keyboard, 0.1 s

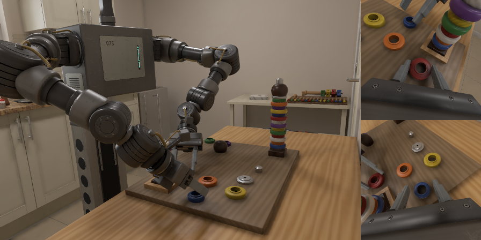R 22 322 631, 59 70 40, 56 0 -83, 60. L -7 342 798, -14 70 -71, -98 0 19, 53. Camera 379, -1 22 97, 100 5 0

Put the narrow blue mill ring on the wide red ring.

L> r18 x10
